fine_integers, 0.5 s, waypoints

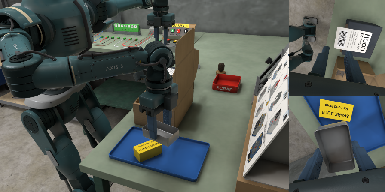R 541 -240 130, 1 -1 -100, 24 97 0, 54. L 336 287 211, 0 0 -100, 100 1 0, 30. Base. Camera 775 -797 549, -39 79 -46, 91 42 -5
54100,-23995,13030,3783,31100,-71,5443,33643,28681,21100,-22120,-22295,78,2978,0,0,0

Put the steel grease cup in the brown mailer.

43746,-19436,15710,15634,27200,-127,4859,33603,28675,21126,-22122,-22298,63,2978,-6,7,0
